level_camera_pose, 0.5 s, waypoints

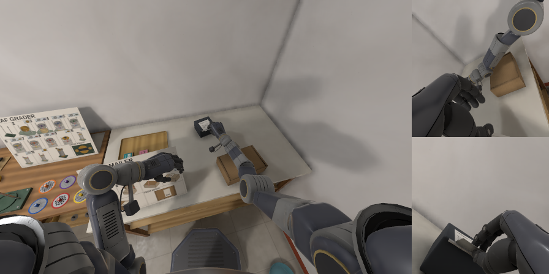R 28 668 623, -33 67 67, -30 -74 60, 0, tips 15 41 123, 23 52 125, 5 53 124, -11 43 56, -22 42 51. L -118 486 218, 21 97 16, -78 26 -57, 36, tips 15 -21 124, 21 -72 125, 4 -72 125, -13 -73 121, -28 -75 109. Base. Camera 760, 0 77 64, 100 0 0
R507667406467567567470426560000t500500500i500500500m500500500r500500500l500500500 L470621304521597516422526443036t500500500i500500500m500500500r500500500l500500500 B500500500

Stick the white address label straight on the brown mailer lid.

R513649395465561571472421555000t501508497i498492497m500496498 L471621304520597516422526443036t501500500i501500500m500499500
